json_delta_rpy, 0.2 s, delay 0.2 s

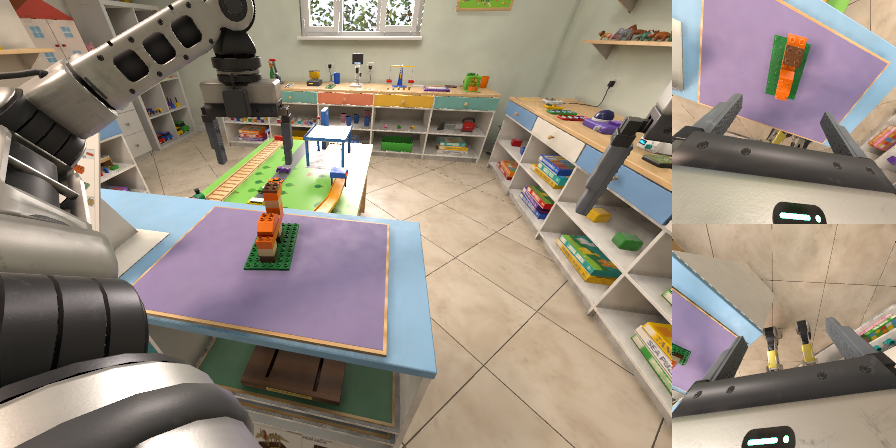R 462 -55 263, 0 0 -100, 0 -100 0, 110. L 355 458 230, 0 0 -100, 64 -77 0, 110. Base. Head 40 36. Camera 107 57 406, 62 52 -59, 65 -76 0

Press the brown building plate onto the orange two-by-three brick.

{"done": true}
